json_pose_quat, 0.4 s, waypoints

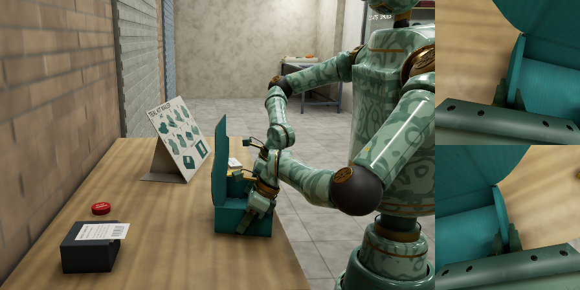R 442 -122 41, 47 -5 -88, -11 -99 0, 9. L 465 112 26, 46 -4 -89, -9 -100 -1, 9. Base. Camera 476 1043 525, 6 -96 -27, -100 -6 0
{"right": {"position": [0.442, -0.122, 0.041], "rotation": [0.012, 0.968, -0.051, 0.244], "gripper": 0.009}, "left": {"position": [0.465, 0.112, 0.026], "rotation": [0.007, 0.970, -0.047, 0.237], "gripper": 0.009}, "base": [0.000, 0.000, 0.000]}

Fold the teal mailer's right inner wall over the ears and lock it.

{"right": {"position": [0.442, -0.123, 0.035], "rotation": [0.015, 0.969, -0.055, 0.242], "gripper": 0.007}, "left": {"position": [0.465, 0.113, 0.026], "rotation": [0.005, 0.969, -0.045, 0.242], "gripper": 0.000}}
